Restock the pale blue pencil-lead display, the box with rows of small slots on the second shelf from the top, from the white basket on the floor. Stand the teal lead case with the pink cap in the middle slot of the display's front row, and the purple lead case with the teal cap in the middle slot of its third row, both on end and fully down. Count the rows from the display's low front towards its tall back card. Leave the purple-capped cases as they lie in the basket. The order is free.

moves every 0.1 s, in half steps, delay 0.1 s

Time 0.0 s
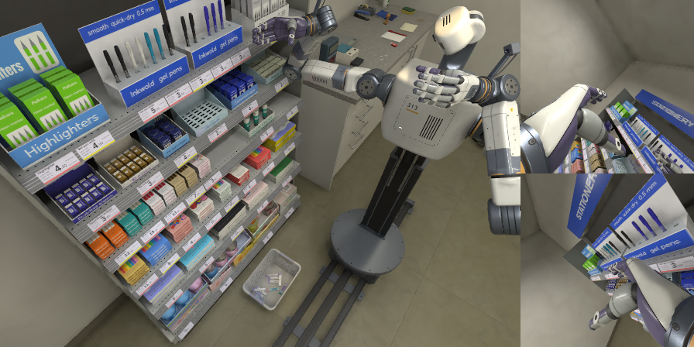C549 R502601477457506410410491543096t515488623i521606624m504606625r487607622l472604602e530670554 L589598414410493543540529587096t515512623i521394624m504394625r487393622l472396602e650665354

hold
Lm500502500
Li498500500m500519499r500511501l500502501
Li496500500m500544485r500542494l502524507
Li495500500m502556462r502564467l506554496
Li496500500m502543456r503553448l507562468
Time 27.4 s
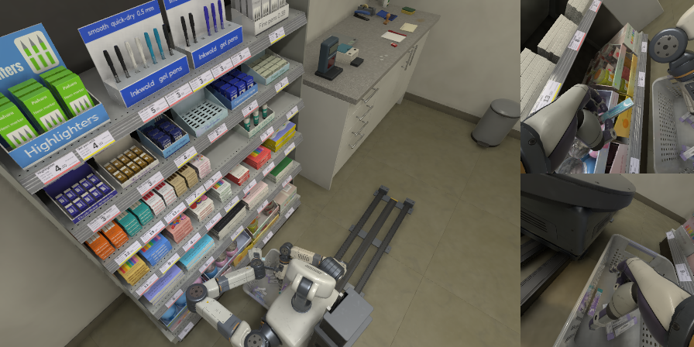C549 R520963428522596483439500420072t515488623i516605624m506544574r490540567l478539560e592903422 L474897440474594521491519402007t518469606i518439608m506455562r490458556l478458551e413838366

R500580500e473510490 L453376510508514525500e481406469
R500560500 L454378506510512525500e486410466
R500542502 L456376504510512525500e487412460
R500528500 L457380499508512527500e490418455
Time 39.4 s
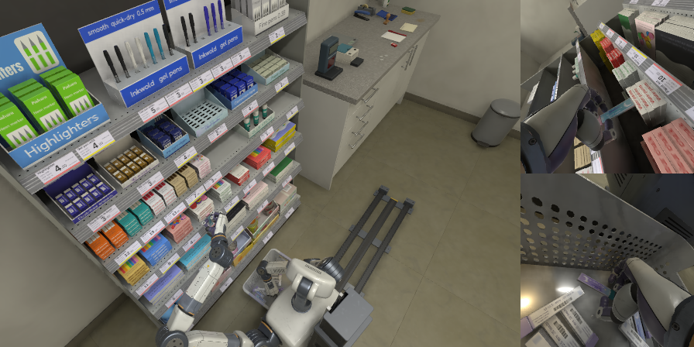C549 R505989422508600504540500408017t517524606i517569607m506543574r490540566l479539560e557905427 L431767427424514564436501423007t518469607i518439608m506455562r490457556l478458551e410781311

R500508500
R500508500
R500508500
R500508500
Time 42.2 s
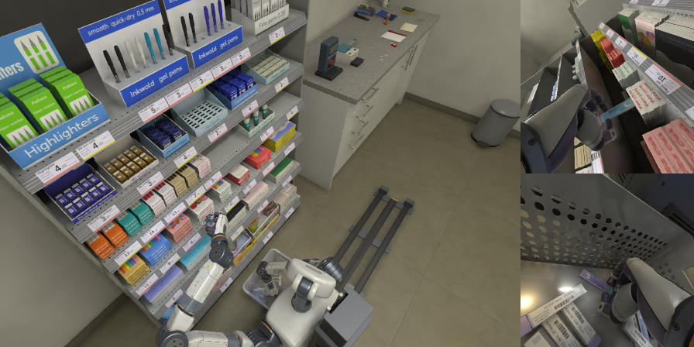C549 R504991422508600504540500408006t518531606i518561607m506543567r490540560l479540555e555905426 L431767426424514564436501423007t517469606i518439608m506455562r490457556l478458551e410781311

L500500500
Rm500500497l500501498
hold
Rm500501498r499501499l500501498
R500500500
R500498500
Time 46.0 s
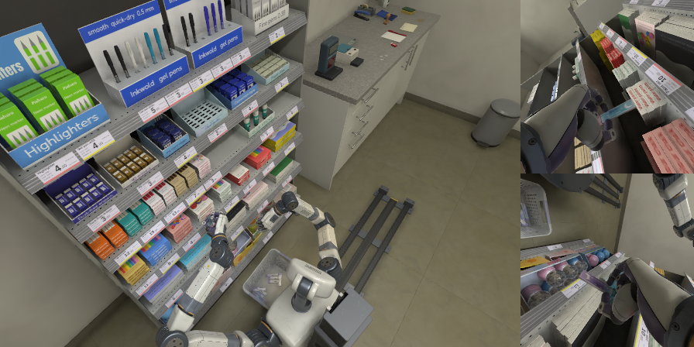C549 R483830459428559538468520407007t518531606i518561608m506545563r490542556l478542551e574857469 L431767426424514564436501423007t517469607i519439608m506455562r490457556l478458551e410781311

R477380534505518530500
R479380533505516532500
R479382535505516532500
R477382536505518532500
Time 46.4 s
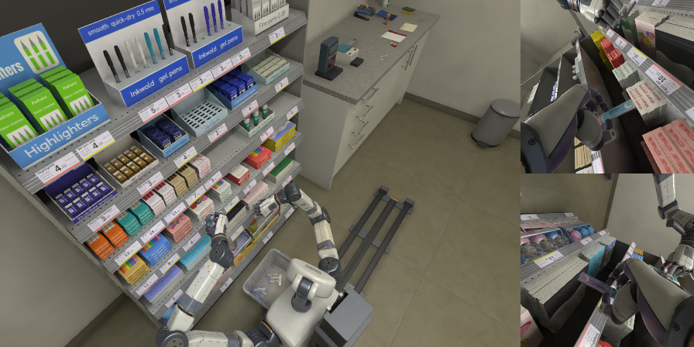C549 R478806466423542548454514413007t516531607i518561608m506545563r490543556l478542551e567848472 L431767426424514563436501423007t517469607i519439608m506455562r490457556l478458551e410781311

R477382536505518530500
R478386531505516530500
R482398529504514528500
R483416524503512524500
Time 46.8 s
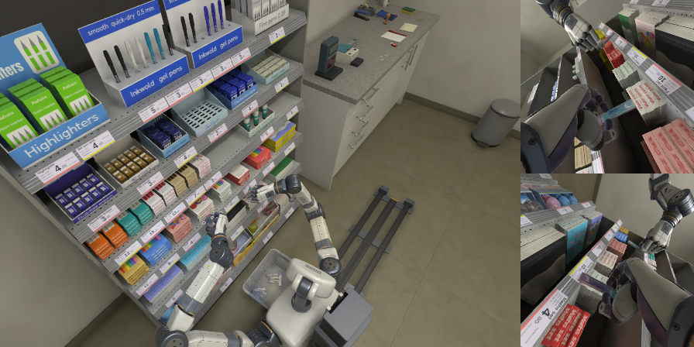C549 R474782473422525557442506419007t516531607i518561608m506545563r490543556l478542551e560838474 L431767426424514563436501423007t517469607i519439608m506455562r490457556l478458551e410781311

R486434520504510518500
R489450515503508514500
R494464510502506510500
R497480507501504506500
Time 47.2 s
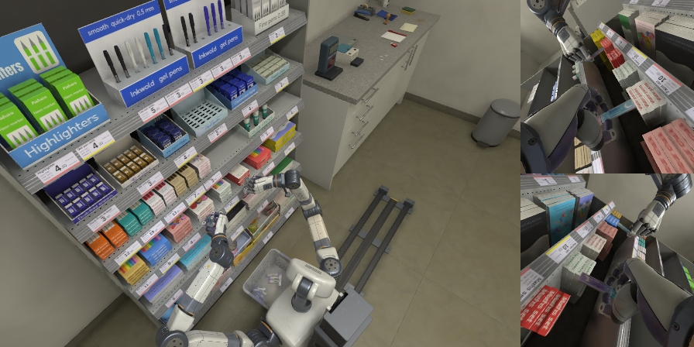C549 R471769477424515563437500423007t516531607i518561608m506545563r490543556l478542551e555832474 L431767426424514564436501423007t517469607i519439608m506455562r490457556l478458551e410781311

hold
R500498500500500502500
hold
R500500500
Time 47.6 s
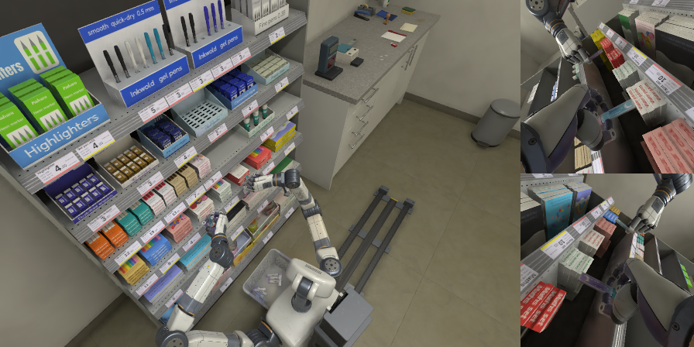C549 R471767477424514564436499423007t516531607i518561608m506545563r490543556l478542551e554831474 L431767426424514564436501423007t517469607i519439608m506455562r490457556l478458551e410781311

Lt501497498
R500494500 L500494500
R500486500e494488499 L500486500e500486500
R500476500e494476499 L500474500e500474500
R500466500t501503498e498466500 L500466500e500464498
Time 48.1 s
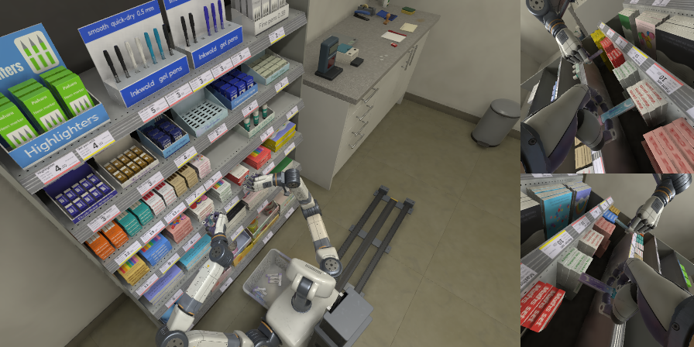C549 R471766477424514563436499423007t516531607i518561608m506545563r490543556l478542551e553830474 L431766426424514564436501423007t518469607i519439608m506455562r490457556l478458551e410780311

R500458500e500458500 L500458500e500460500
R500448500e498448500 L500448500e502454500
R500446500e496446499 L500446500e502454502
R500454500e498454500 L500454500e500456500
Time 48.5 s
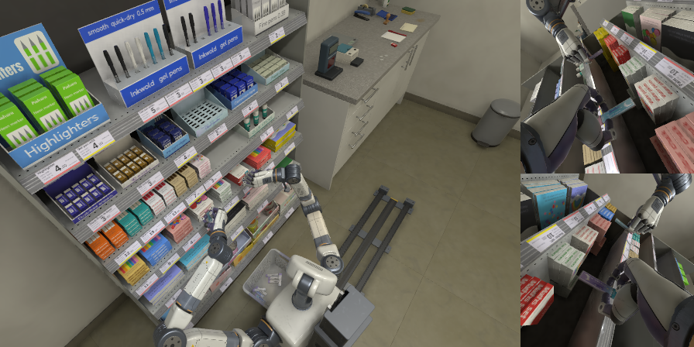C549 R471758478424514564436499423007t517531607i518561608m506545563r490543556l478542551e553822474 L431758426424514564436501423007t518469607i519439608m506455562r490457556l478458551e410772311

R500456500e498456500 L500456500e500456500
R500456500e500456500 L500456500e500456500
R500456500e500456500 L500456500e500456500
R500456498e500456500 L500456500e500456500
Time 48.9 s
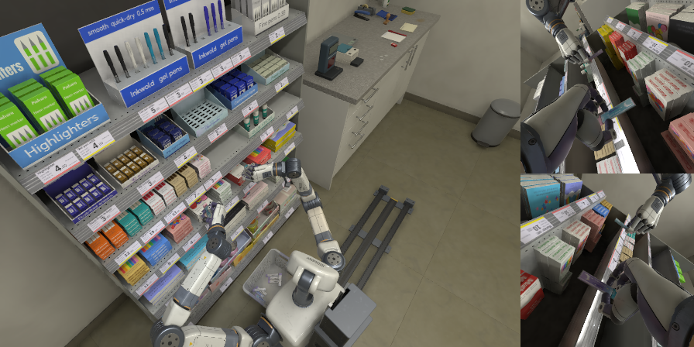C549 R471748478424514563436499423007t517531607i518561608m506545563r490543556l478542551e553813474 L431749426424514564436501423007t518469607i519439608m506455562r490457556l478458551e411763311

R500458500e500456500 L500458500e500456500
R500458500e500458500 L500458500e500458500
R500460500e500458500 L500458500e500458500
R500460500e500458500 L500458500e500458500
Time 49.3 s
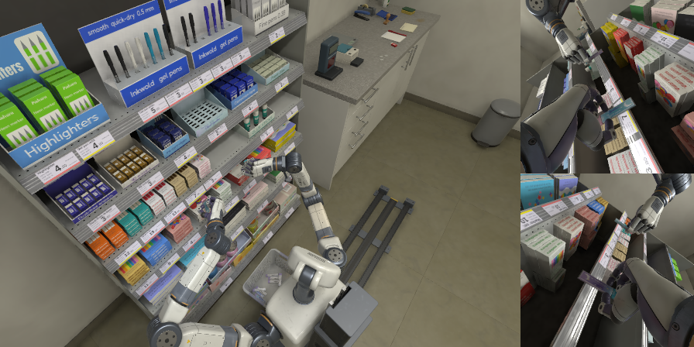C549 R471740478424514563436499423007t517531607i518561608m506545563r490543556l478542551e553804474 L431740426424514564436501423007t518469607i519439608m506455562r490457556l478458551e411755311

R500456500e500456500 L500454500e500456500
R500454500e500454500 L500454500e500456500
R500456500e500456500 L502458500e500458500
R500460500e500458500 L500460500e500458500
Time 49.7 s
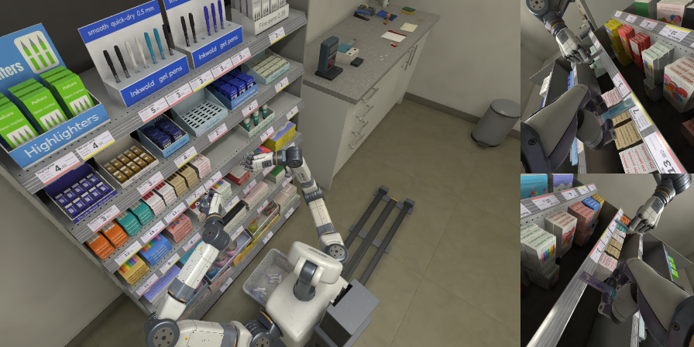C549 R471731478424514564436499423007t517531607i518561608m506545563r490543556l478542551e553796474 L431731426424514564436501423007t518469607i519439608m506455562r490457556l478458551e411746311

R500458500e500458500 L500458500e500458500
R500458500e500458500 L500458500e500458500
R500456500e500456500 L500458500e500458500
R500460500e500460500 L500460500e498458500
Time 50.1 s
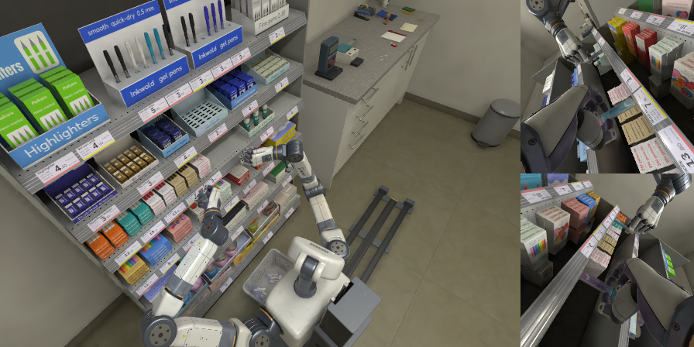C549 R471723478424514564436499423007t517531607i518561608m506545563r490543556l478542551e553787474 L431723426424514564436501423007t518469607i519439608m506455562r490457556l478458551e411738311

R500456500e500454500 L500456500e500456500
R500458500e500456500 L500456500e500456500
R500458500e500456500 L500456500e500456500
R500458500e500456500 L500458500e500456500
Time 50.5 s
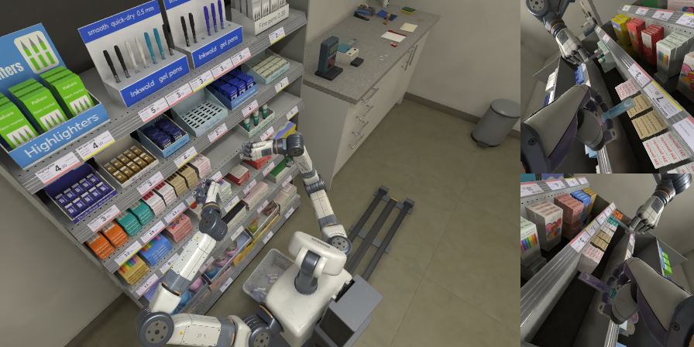C549 R471714478424514563436499423007t517531607i518561608m506545563r490543556l478542551e553779474 L431714426424514564436501423007t518469607i519439608m506455562r490457556l478458551e411729311

R500456500e500456500 L500458500e500456500
R500460500e500460500 L500460498e498458498
R500468500e504466499 L500468498e498460498
R500480500 L500478500e498472498
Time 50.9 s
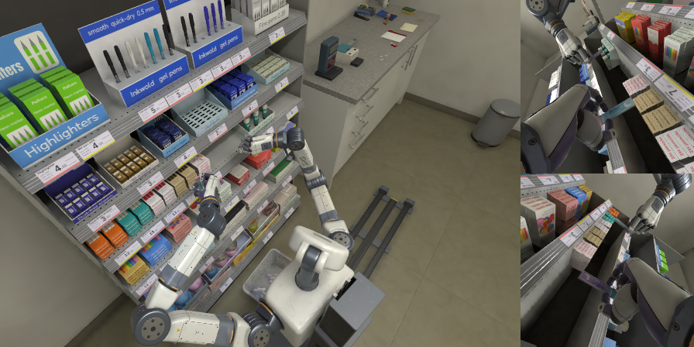C549 R471706478424514564436499423007t517531607i518561608m506545563r490543556l478542551e553770474 L431706426424514564436501423007t518469607i519439608m506455562r490457556l478458551e410721311

R500490500
hold
hold
hold
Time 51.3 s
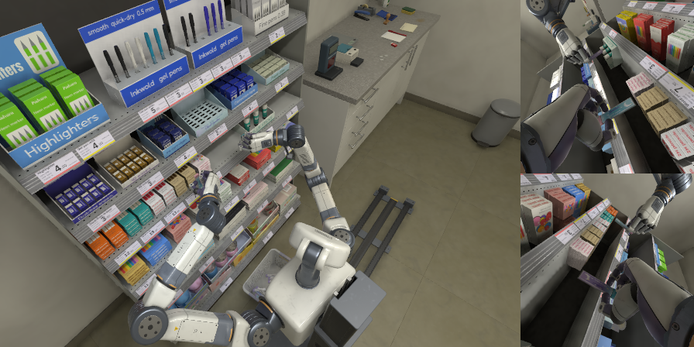C549 R471703478424514563436499423007t517531607i518561608m506545563r490543556l478542551e553768474 L431704426424514564436501423007t518469607i519439608m506455562r490457556l478458551e410717311

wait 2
R500498500 L500498500
R500492500e500492500 L500492500e500492500
R500484500e500482500 L500482500e500482500
R500472500e500472500 L500472500e500472500
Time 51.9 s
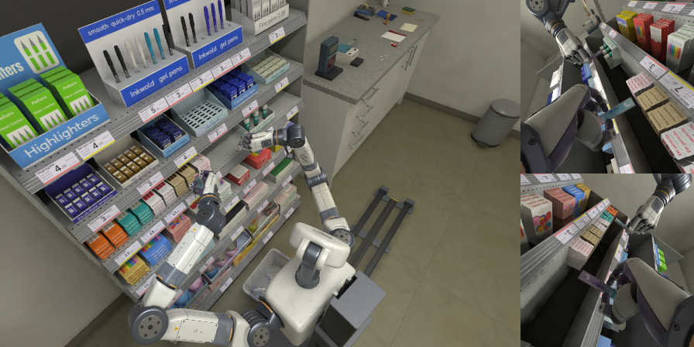C549 R471703477424514563436499423007t517531607i518561608m506545563r490543556l478542551e553767474 L431703426424514564436501423007t518469607i519439608m506455562r490457556l478458551e410717311

R500464500e500464500 L500464500e500464500
R500454500e498454500 L500456500e500456500
R500446500e498448500 L500446500e502452500
R500448500e496448501 L500446500e502454502
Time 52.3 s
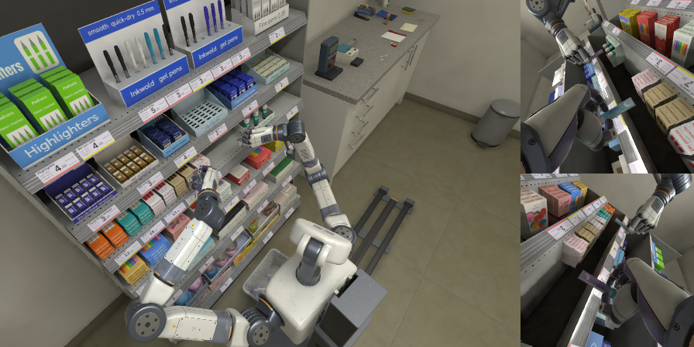C549 R471696478424514563436499423007t517531607i518561608m506545563r490543556l478542551e553760474 L431696426424514564436501423007t518469607i519439608m506455562r490457556l478458551e410710311

R500454500e498454500 L500452500e500456502
R500454500e498454500 L500454500e500456500
R500456500e500456500 L500456500e500456500
R500456498e500456500 L500454500e500456500
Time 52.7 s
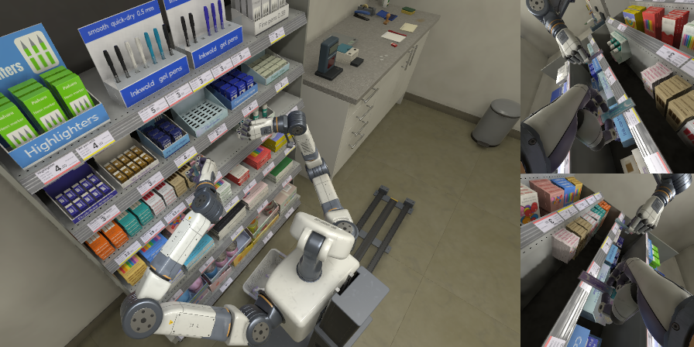C549 R471686478424514564436499423007t517531607i518561608m506545563r490543556l478542551e553750474 L431686426424514564436501423007t518469607i519439608m506455562r490457556l478458551e411701311

R500458500e500458500 L500458500e500456500
R500454500e500454500 L500456500e500456500
R500456500e500456500 L500456500e500456500
R500456500e500456500 L500456500e500456500
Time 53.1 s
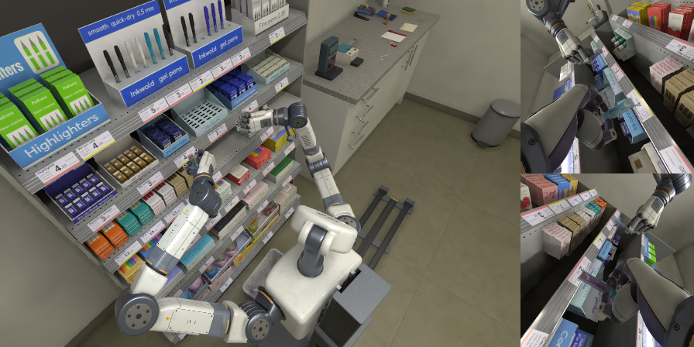C549 R471677478424514564436499423007t517531607i518561608m506545563r490543556l478542551e553742474 L431677426424514564436501423007t518469607i519439608m506455562r490457556l478458551e411692311

R502456500e500456500 L500456500e500456500
R500456500e500456500 L500456500e500456500
R500458500e500456500 L500456500e500456500
R500456500e500456500 L500456500e500456500
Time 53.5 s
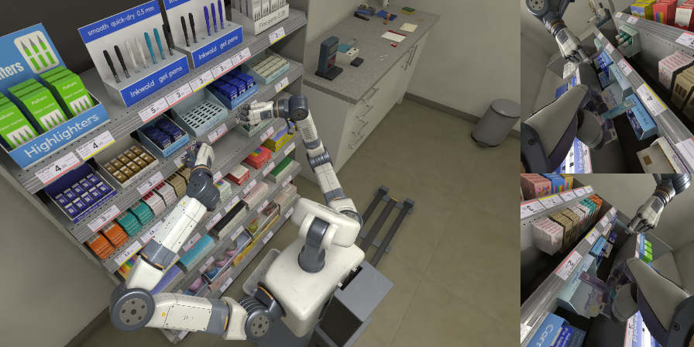C549 R471668478424514563436499423007t517531607i518561608m506545563r490543556l478542551e553733474 L431668426424514564436501423007t518469607i519439608m506455562r490457556l478458551e411683311

R500456500e500456500 L500458500e500456500
R500454500e500454500 L500456500e500456500
R500456500e500456500 L502456500e500456500
R500456500e500456500 L500454500e500456500
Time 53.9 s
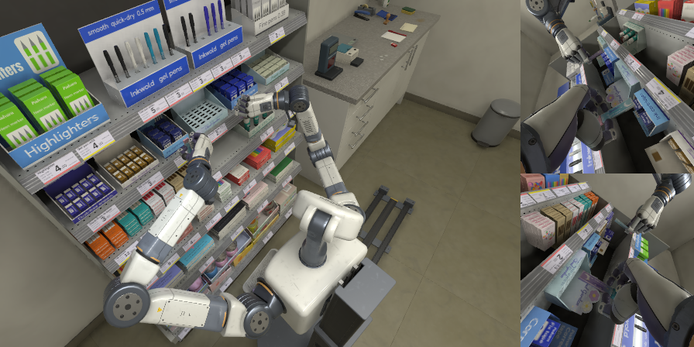C549 R471659478424514563436499423007t517531607i518561608m506545563r490543556l478542551e553724474 L431660426424514564436501423007t518469607i519439608m506455562r490457556l478458551e411674311

R500458500e500458500 L500456500e500456500
R500456500e500456500 L500456500e500456500
R500458500e500456500 L500458500e500456500
R500456500e500454500 L500456500e500456500
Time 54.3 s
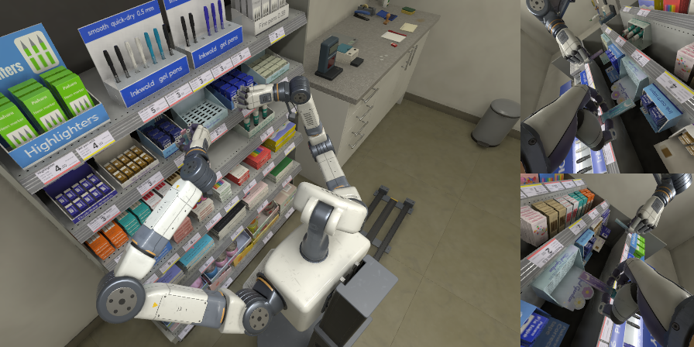C549 R471651478424514563436499423007t517531607i518561608m506545563r490543556l478542551e553715474 L431651426424514564436501423007t518469607i519439608m506455562r490457556l478458551e411666311

R500456500e500456500 L500456500e500456500
R500460500e500458500 L500460500e500458498
R500466500e502466500 L500466500e498460498
R500476500e504474501 L500476500e496468499
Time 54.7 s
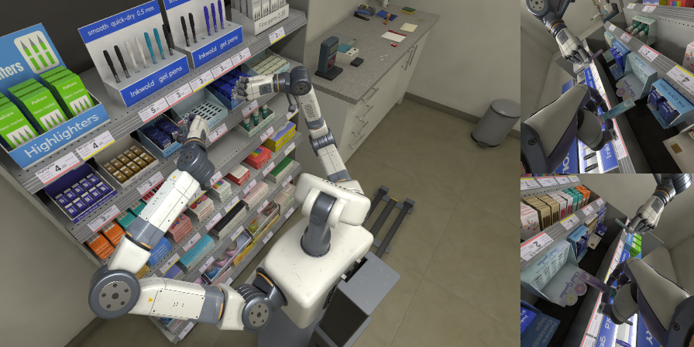C549 R471642478424514563436499423007t517531607i518561608m506545563r490543556l478542551e553707474 L431643426424514564436501423007t518469607i519439608m506455562r490457556l478458551e411657311

R500486500 L500486500e498482498
L500496500
hold
Rt499503498i502493496
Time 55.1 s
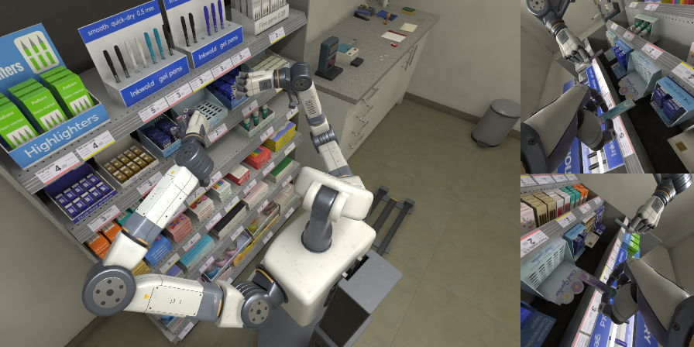C549 R471639477424514564436499423007t517531607i518561608m506545563r490543556l478542551e553704474 L431639426424514564436501423007t518469607i519439608m506455562r490457556l478458551e410653311

hold
hold
R492510502501500506500t499502499
R480520502503500512500i500494497
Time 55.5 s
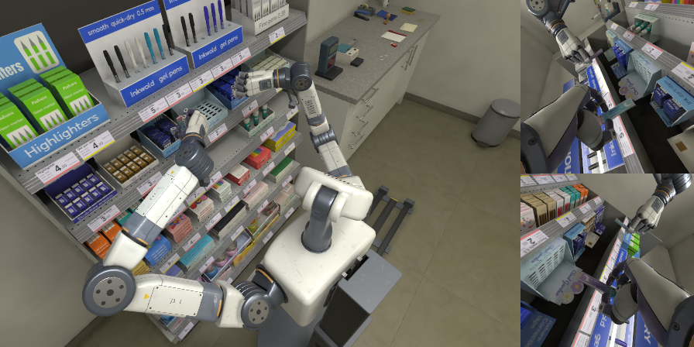C549 R471639477424514563436499423007t517531607i519561608m506545563r490543556l478542551e553703474 L431639426424514564436501423007t518469607i519439608m506455562r490457556l478458551e410653311

R466534505504500518500t500501499i500495497
R458544505505500523500m500500501r500500501l500500501
R448554505507500529500r500499501
R442558507509500533500m500499502
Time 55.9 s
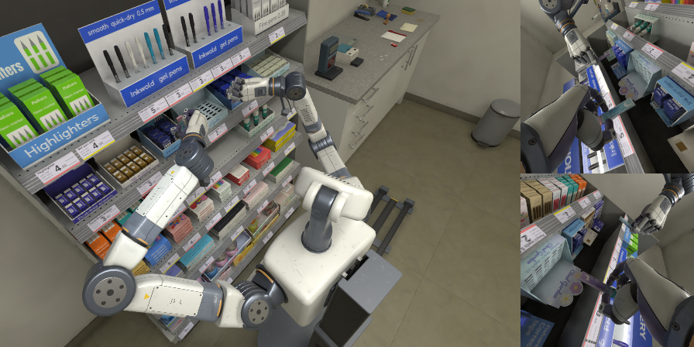C549 R465645478423504564436494423007t517531607i518561608m506545563r490543556l478542551e552714473 L431639426424514564436501423007t518469607i519439608m506455562r490457556l478458551e410653311

R438562508510500535500r500499501l501499501
R437562510508500535500i501496498 Lt501496498i500506497
R435554521507502529500
R435546529504502520500m500500501r500500501l500500501
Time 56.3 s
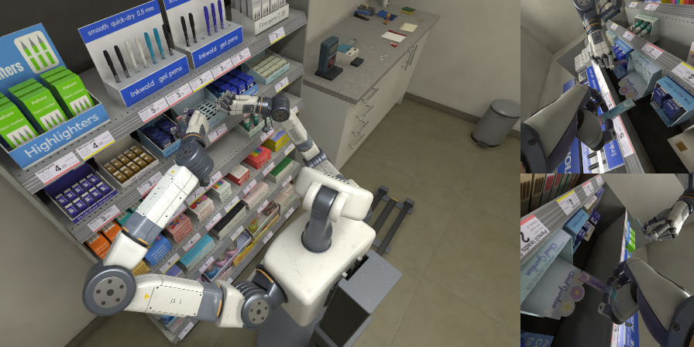C549 R453656480425482563439484423007t517531607i518561608m506544565r490542558l478541552e548733466 L431639426424514564436501423007t518469607i519439608m506455562r490457556l478458551e410653311

R442534535505500511500
R450526534e477504491
R464516531500500502500 L500500500
R472514523
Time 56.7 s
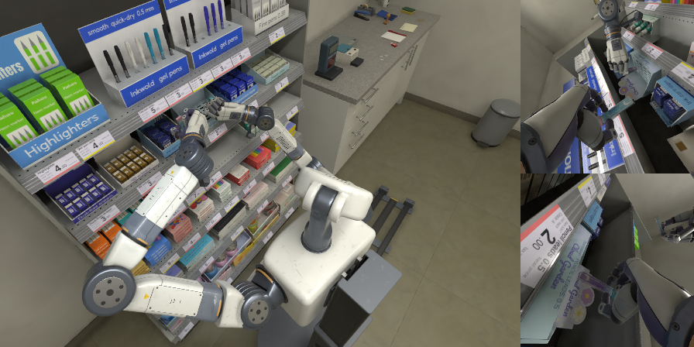C549 R442663486427473563440480422007t517531607i519561608m506544566r490542559l478541553e544739463 L431639426424514564436501423007t519469607i518439608m506455562r490457556l478458551e410653311

R481512517
R486510511
R492506508
R493504506
